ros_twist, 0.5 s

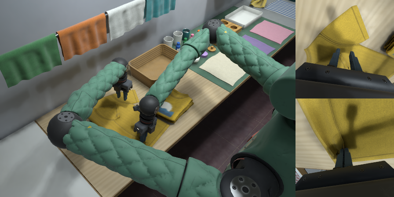R 568 118 23, -2 20 -98, 7 -98 -20, 2. L 828 20 57, -1 0 -100, -96 -29 1, 30. Base. Camera 63 620 1027, 48 -51 -71, -71 -70 2

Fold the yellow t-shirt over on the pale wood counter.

right_twist: {linear: {x: 0.000, y: 0.022, z: 0.049}, angular: {x: -0.06, y: 0.00, z: 0.00}}
right_gripper: {position: 0.000}
left_twist: {linear: {x: 0.000, y: 0.000, z: 0.000}, angular: {x: 0.00, y: 0.00, z: 0.00}}
left_gripper: {position: 0.030}
cmd_vel: {linear: {x: 0.000, y: 0.000}, angular: {z: 0.000}}
